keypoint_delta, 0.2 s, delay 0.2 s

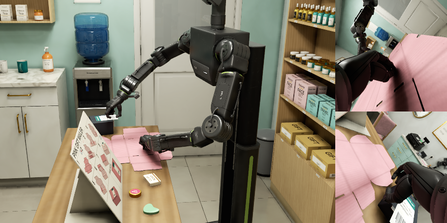R -271 663 1831, -10 99 -4, -79 -10 -61, 15, tips 14 20 90, 14 59 91, 5 37 63, -8 33 56, -18 33 50. L -96 759 1667, -33 85 41, 19 49 -85, 0, tips 12 -43 99, 19 -52 105, 6 -49 105, -8 -36 48, -18 -35 44. Base. Camera 768, 0 32 95, 100 -1 0

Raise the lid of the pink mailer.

R398537450541483565545503577t500500501i500499500m500500500r500500500l500500500 L499514503502502494502503495t501507503i500505499m500502499r500500500l500500500 B500500500
